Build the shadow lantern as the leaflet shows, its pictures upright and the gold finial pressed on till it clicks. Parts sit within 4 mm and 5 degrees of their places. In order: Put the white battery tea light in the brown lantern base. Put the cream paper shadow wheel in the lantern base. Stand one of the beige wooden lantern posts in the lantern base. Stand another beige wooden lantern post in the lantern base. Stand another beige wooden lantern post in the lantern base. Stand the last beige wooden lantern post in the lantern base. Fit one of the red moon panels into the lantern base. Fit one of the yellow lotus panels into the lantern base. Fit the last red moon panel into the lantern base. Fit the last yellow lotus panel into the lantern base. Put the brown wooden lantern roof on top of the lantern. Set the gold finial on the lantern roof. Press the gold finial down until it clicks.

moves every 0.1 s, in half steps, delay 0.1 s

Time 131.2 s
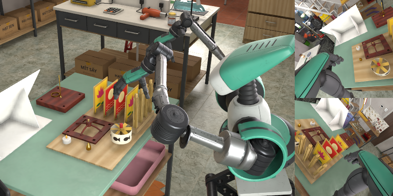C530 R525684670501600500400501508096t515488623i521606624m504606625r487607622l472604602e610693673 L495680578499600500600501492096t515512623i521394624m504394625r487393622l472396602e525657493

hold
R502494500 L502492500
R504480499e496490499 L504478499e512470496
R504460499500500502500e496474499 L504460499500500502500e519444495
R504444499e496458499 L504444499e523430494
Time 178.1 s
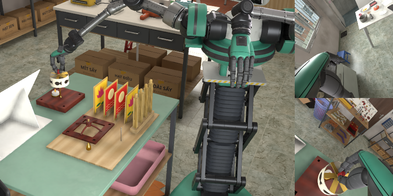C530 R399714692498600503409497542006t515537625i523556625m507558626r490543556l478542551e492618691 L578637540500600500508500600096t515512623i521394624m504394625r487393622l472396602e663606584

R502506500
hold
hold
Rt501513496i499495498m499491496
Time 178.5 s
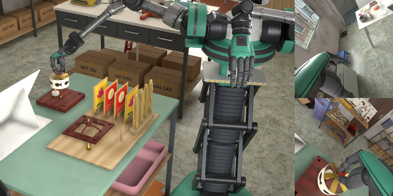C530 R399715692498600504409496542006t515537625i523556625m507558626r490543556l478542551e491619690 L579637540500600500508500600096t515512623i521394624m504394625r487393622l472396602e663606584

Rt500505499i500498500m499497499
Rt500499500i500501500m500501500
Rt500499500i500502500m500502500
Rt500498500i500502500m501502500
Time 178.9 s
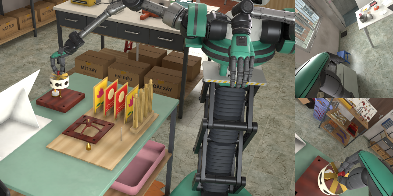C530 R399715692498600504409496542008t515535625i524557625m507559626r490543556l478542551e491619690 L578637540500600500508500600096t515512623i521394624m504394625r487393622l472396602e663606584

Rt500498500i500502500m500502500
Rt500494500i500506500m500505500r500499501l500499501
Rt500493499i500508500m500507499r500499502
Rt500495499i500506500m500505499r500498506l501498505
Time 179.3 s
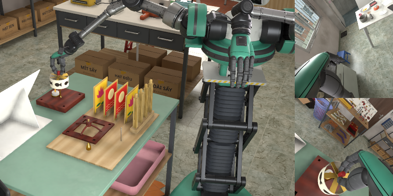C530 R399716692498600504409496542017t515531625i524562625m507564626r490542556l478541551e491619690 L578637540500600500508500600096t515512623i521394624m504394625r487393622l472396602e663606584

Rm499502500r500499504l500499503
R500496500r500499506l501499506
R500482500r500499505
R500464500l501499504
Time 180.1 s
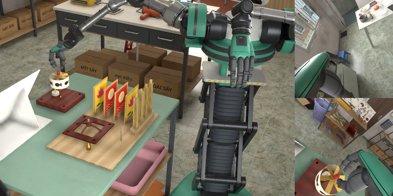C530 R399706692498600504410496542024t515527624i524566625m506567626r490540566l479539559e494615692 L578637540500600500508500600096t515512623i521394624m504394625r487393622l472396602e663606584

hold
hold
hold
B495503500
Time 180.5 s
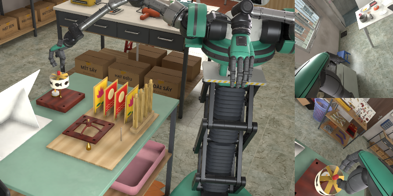C530 R399706692498600504409496542024t515527624i524566625m506567626r490540566l479539559e494614692 L578637540500600500508500600096t515512623i521394624m504394625r487393622l472396602e663606584

B486508500
B475514500
B466519500
B458524500
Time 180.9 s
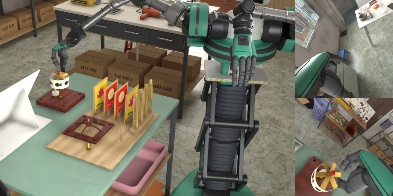C530 R402707697498600504409497542024t515527624i524566625m506567626r490540566l479539559e498614697 L582637545500600500508500600096t515512623i521394624m504394625r487393622l472396602e666606589

B452528500
B449530499
R502498500 B448531499
B448530500
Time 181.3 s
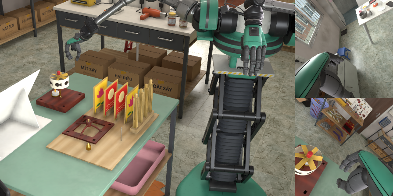C530 R416706717498600504410496543024t515527624i524566625m506567626r490540566l479539559e510614715 L595637565500600500508500600096t515512623i521394624m504394625r487393622l472396602e678606607

B451528500
B456525500
B464521500
B473515500
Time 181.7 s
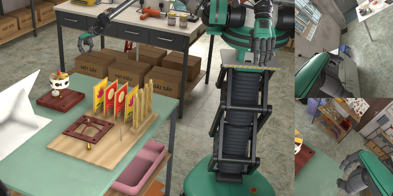C530 R429706736498600503410496542024t515527624i524566625m506567626r490540566l479539559e523614734 L608636584499600499508501600096t515512623i521394624m504394625r487393622l472396602e691606625

B484509500
hold
hold
hold
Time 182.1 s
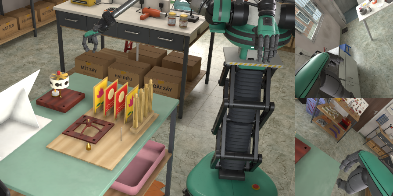C530 R433706741498600503410496542024t515527624i524566625m506567626r490540566l479539559e528614741 L612636589499600499508501600096t515512623i521394624m504394625r487393622l472396602e696606633

hold
hold
R522494486t500498500i500502500m500501499
R541494463t500495500i500505500m500504499
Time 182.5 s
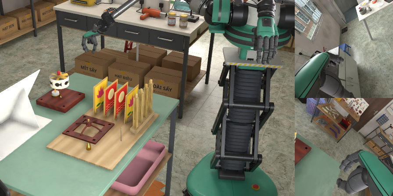C530 R432706741498600504410496543024t515527624i524566625m506567626r490540566l479539559e528614741 L612637588500600500508500600096t515512623i521394624m504394625r487393622l472396602e696606633

R561492437m500504500
R575490425500500498500
R584488417498500498500
R586488419
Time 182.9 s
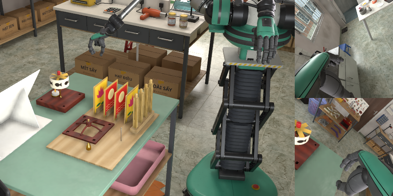C530 R445704728498600503410496543033t515523624i524571625m506571625r490540566l479539559e531606741 L612637588500600500508500600096t515512623i521394624m504394625r487393622l472396602e696606633

R586488419
R586490419
R586490419497500496500
R584490419
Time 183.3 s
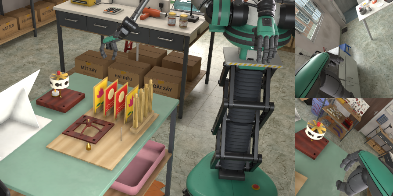C530 R462702711497600503410496543033t515523624i524571625m506571625r490540566l479539559e536599740 L612637588500600500508500600096t515512623i521394624m504394625r487393622l472396602e696606633

R584490417
R586490417
R586490419
R586490419497500496500
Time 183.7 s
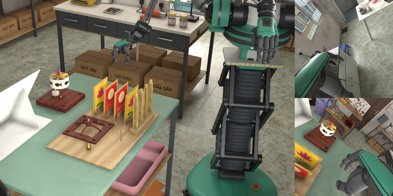C530 R479700694498600502410497543033t515523624i524571625m506571625r490540566l479539559e537596739 L612637588500600500508500600096t515512623i521394624m504394625r487393622l472396602e696606633

R586490419e480518487
R584490419
R584490419
R584492419
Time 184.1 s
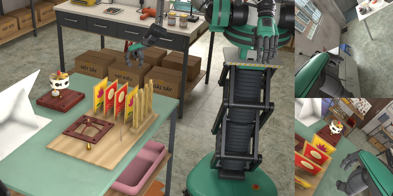C530 R496697678499600501410499543033t515523624i524571625m506571625r490540566l479539559e533599736 L612637588500600500508500600096t515512623i521394624m504394625r487393622l472396602e696605633

R584494419498500498500
R579500424
R552520449
R524536476
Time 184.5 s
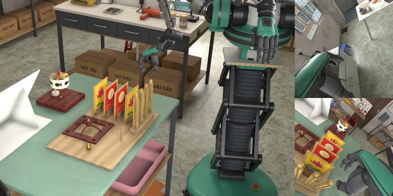C530 R513697662499600500410499543033t515522624i524571625m506571625r490540566l479539559e525608727 L612637588500600500508500600096t515512623i521394624m504394625r487393622l472396602e696606633

R505530495500500498500
hold
hold
hold
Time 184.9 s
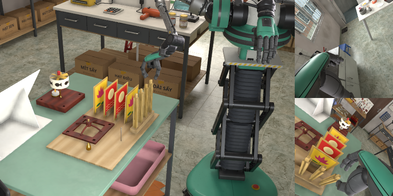C530 R514702661500600500410500543033t515522624i524571625m506571625r490540566l479539559e521612722 L611637588500600500508500600096t515512623i521394624m504394625r487393622l472396602e696606633

hold
hold
R502518500500498500500t500501500i500499500m500499500
R504538501t500504499i500498499m500497499r500500499
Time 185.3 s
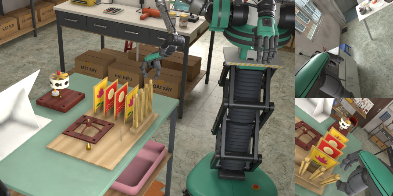C530 R514702660500600500410500543033t515523624i524571625m506571625r490540566l479539559e522612723 L612637588500600500508500600096t515512623i521394624m504394625r487393622l472396602e696606633

R504548501t500501500i500498500m500498500r500500501
R500546502t500501500i500499500m500499500r499500500
R500538500t500504500i500498500m500498500r500500499l500500499
R500530500t500500501i500499500m500499500r500501500l500500501
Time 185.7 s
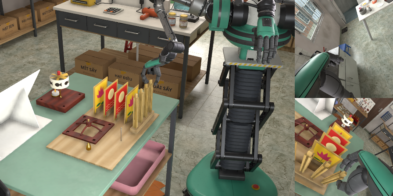C530 R514711661500600500409500542030t515524624i524569625m506569625r490540566l479539559e520616719 L612637588500600500508500600096t515512623i521394624m504394625r487393622l472396602e696606633

R500516500t500500501r500500501l500500501
Rt500504499i500497499m500497499r500500499l500500499
Rt500502500i500500501m500499500r500499500l500500499
Rt500503500i500499500m500498500l501500500
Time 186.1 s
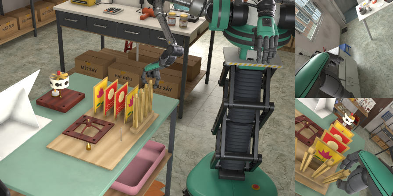C530 R514714661500600500409500542024t515527624i524567625m506566625r490540565l479539559e519619718 L612637588500600500508500600096t515512623i521394624m504394625r487393622l472396602e696606633

Rt500503501i500497501m500496501r500500501l500500501
R500500500t500504500i500494500
Rt500505500m500495500
Rt500505500i500494500m500494500
Rt499500500i500494500m500494500
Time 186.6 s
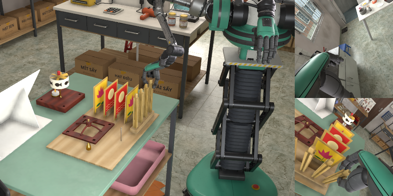C530 R514714661500600500409500542016t515531625i524563626m506562626r490540566l478539560e519619718 L612637588500600500508500600096t515512623i521394624m504394625r487393622l472396602e696606633

Rt500503499i500498499m500499499
Rt501509497i499498498m500498498r500501498l501501498
Rt501512497r500500497
Rt501511497i499496499m500496498r500500497l501500497
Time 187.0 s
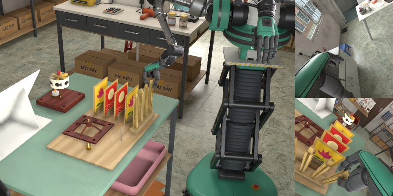C530 R515714661500600500409500542015t515531625i524561625m506560625r490540566l479539559e519619718 L612637588500600500508500600096t515512623i521394624m504394625r487393622l472396602e696606633

R500498500r500500497l501500497
R500492500t500508498i499494499m500495498r500500497
R500482500r500500497l500500498
R502468500r500500497l500500498
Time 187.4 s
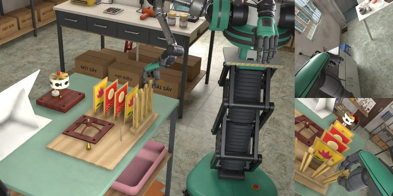C530 R514714661500600500409500542013t515533624i524562626m506561625r490540562l479540556e519618718 L612637588500600500508500600096t515512623i521394624m504394625r487393622l472396602e696606633

R502458500
R500458502r500501497l500501498
R500466502
R500480500
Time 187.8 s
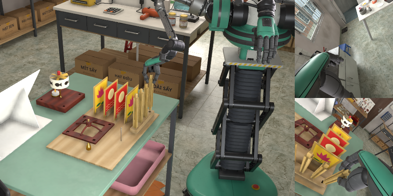C530 R515706661500600500409500542013t515532624i524561626m506560625r490540559l479540553e520614721 L612637588500600500508500600096t515512623i521394624m504394625r487393622l472396602e696606633

Rr499501498l500501498
hold
hold
R500474502t501509497r500502499
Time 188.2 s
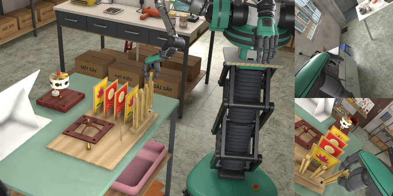C530 R515704661500600500409500542013t515532624i524561626m506560625r490541556l478541551e521613722 L612637588500600500508500600096t515512623i521394624m504394625r487393622l472396602e696606633

R499444504
R493412509
R487396518
R471394535
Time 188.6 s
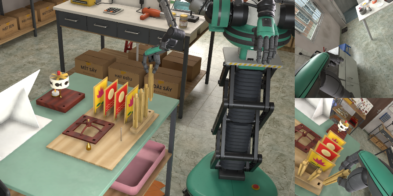C530 R513692662500600500409500542013t515532624i524561626m506560625r490543556l478541551e524608726 L612637588500600500508500600096t515512623i521394624m504394625r487393622l472396602e696606633

R456408552500498500500
R440430569e565470585
R430452580e553506591
R425472587e541540591
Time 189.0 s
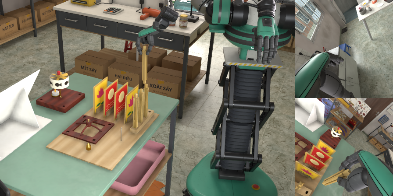C530 R504674673500600499409500542013t515532624i524561626m506560625r490543556l478541551e536599741 L612637588500600500508500600096t515512623i521394624m504394625r487393622l472396602e696606633

R422486590e532560584
R422496590e528570574
R422498590500498502500e529572564
R422498590e528560550
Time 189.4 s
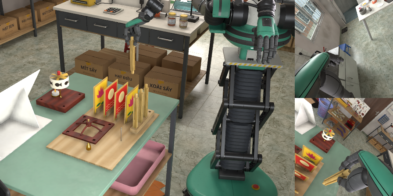C530 R488672691500600499409501541013t515532624i524561626m506560625r490543556l478541551e544610759 L612637588500600500508500600096t515512623i521394624m504394625r487393622l472396602e696606633

R420496590e521582543
R420496592e510624535
R422498592500500502500e501642518
R422498590e498614502
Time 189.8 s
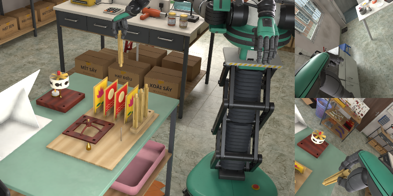C530 R473671710500600499408501540013t515532624i524561626m506560625r490543556l478541551e548628768 L612637588500600500508500600096t515512623i521394624m504394625r487393622l472396602e696606633

R422500590e500568498
R422498590e497526496 Le500496502
R422492590e493498495
R422494590500498502500e489496492
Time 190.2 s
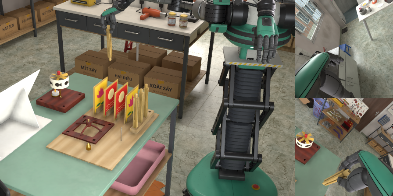C530 R457672728500600498408501540013t515532624i524561626m506560625r490543556l478541551e548644768 L612636588500600500508500600096t515512623i521394624m504394625r487393622l472396602e696605633

R419490588
R419494588
R420494590501500504500
R419492588
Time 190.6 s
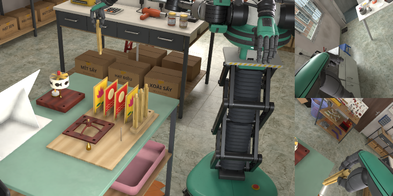C530 R441671747501600498408502539013t515532624i524561626m506560625r490543556l478541551e544643765 L612637588500600500508500600096t515512623i521394624m504394625r487393622l472396602e696605633

R421492586
R433494572501500504500
R448494553
R470494527
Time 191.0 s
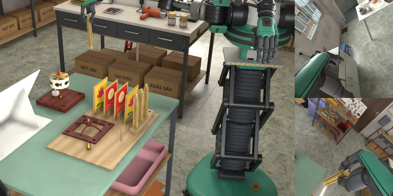C530 R427671763500600497408501538013t515532624i524561626m506560625r490543556l478541551e534639757 L612637588500600500508500600096t515512623i521394624m504394625r487393622l472396602e696605633

hold
hold
hold
hold
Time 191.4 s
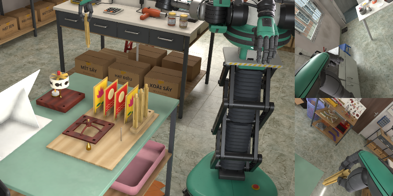C530 R425670766499600498408500538013t515532624i524561626m506560625r490543556l478541551e531638753 L612637588500600500508500600096t515512623i521394624m504394625r487393622l472396602e696605633

hold
hold
R500496498
hold
hold
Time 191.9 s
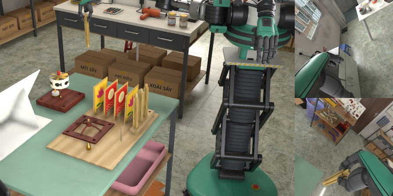C530 R424670765499600498408500538013t515532624i524561626m506560625r490543556l478541551e531637753 L612637588500600500508500600096t515512623i521394624m504394625r487393622l472396602e696605633

hold
hold
B503499500
B507497500
B513494500
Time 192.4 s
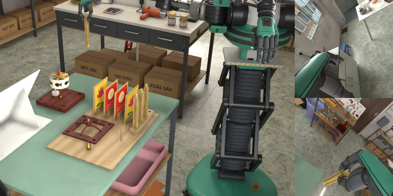C530 R424670765499600498408500538013t515532624i524561626m506560625r490543556l478541551e531637752 L612636588500600500508500600096t515512623i521394624m504394625r487393622l472396602e696605633

B519491499
B524488499
B529486499
B533484500
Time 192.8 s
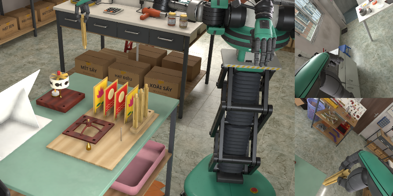C530 R420670758499600498408500539013t515532624i524561626m506560625r490543556l478541551e527637746 L607637580500600500508500600096t515512623i521394624m504394625r487393622l472396602e692605626

B538483499
B541481499
B545479499
B547478499
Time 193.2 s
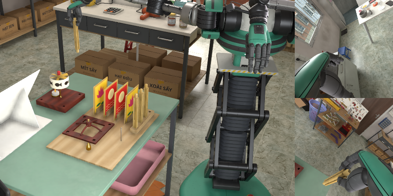C530 R412670743499600498408500539013t515532624i524561626m506560625r490543556l478541551e519637732 L598636565500600500508500600096t515512623i521394624m504394625r487393622l472396602e684605611

B549477499
B550476498
B550476499
B550477499
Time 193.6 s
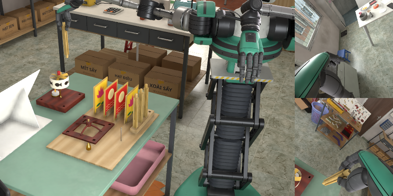C530 R400670725499600498408500539013t515532624i524561626m506560625r490543556l478541551e508637714 L586637546500600500509500600096t515512623i521394624m504394625r487393622l472396602e673605593

B550477499
B549477498
B546478499
B543479499
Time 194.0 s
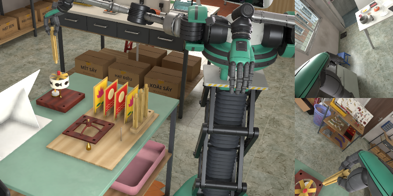C530 R389670706499600498408500539013t515532624i524561626m506560625r490543556l478541551e497637695 L575637527500600500509500600096t515512623i521394624m504394625r487393622l472396602e661605573

R501500504 B540481499
B537483499
B533485499
B528487499
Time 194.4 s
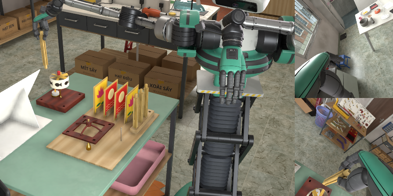C530 R380670692499600498408500540013t515532624i524561626m506560625r490543556l478541551e488637679 L565637512500600500509500600096t515512623i521394624m504394625r487393622l472396602e652605557

B522489499
B517492500
B511495500
B506498500
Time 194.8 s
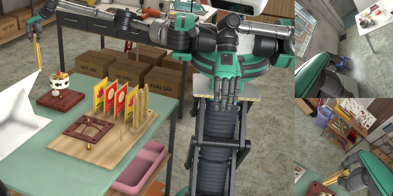C530 R375670683499600498408500540013t515532624i524561626m506560625r490543556l478541551e483637670 L560637503500600500510500600096t515512623i521394624m504394625r487393622l472396602e646605548

hold
hold
hold
hold
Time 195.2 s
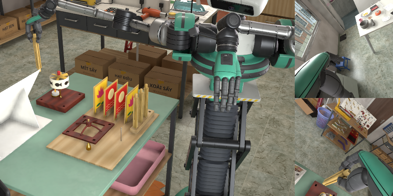C530 R376670683499600498408500540013t515532624i524561626m506560625r490543556l478541551e482637669 L560637503500600500510500600096t515512623i521394624m504394625r487393622l472396602e645605546

Rt502508498i500495498
hold
hold
hold
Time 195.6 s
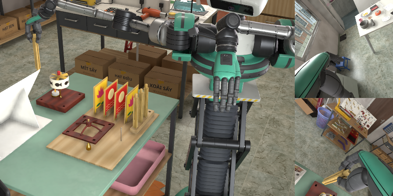C530 R375670683499600498408500540013t516532624i524561625m506560625r490543556l478541551e482637669 L560637503500600500510500600096t515512623i521394624m504394625r487393622l472396602e645605546

R501520504
R499546506498498500500
R497572507
R497584505498498500500
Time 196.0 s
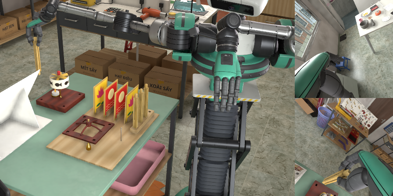C530 R375676684499600497408500539013t516532624i524561625m506560625r490543556l478541551e482639669 L560637503500600500510500600096t515512623i521394624m504394625r487393622l472396602e645605546

R498588502
R500586502
R500586500
R500582500
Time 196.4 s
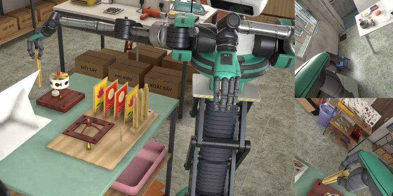C530 R375694684499600497408500539013t516532624i524561625m506560625r490543556l478541551e483647668 L560637503500600500510500600096t515512623i521394624m504394625r487393622l472396602e645605546

R500568500t500508498m499497499
R500552500
R502528500
hold
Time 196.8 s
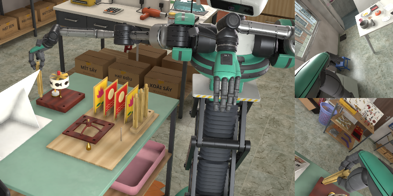C530 R375707684499600497408500539013t516532624i524561625m506560625r490543556l478541551e482653666 L560637503500600500510500600096t515512623i521394624m504394625r487393622l472396602e645605546

Rt500507498i499496499m500498499
R500498500t500506499r500500501l500500501
Rr500499502
Rl501500502
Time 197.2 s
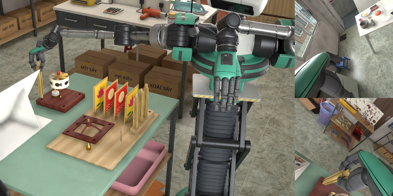C530 R375708684499600497408500539014t515532624i524561625m506560625r490543556l478541551e483654666 L560637503500600500510500600096t515512623i521394624m504394625r487393622l472396602e645605546

R500500498500498500500i499497499
R499504496502494502500
R499510492504488501500
R501510494
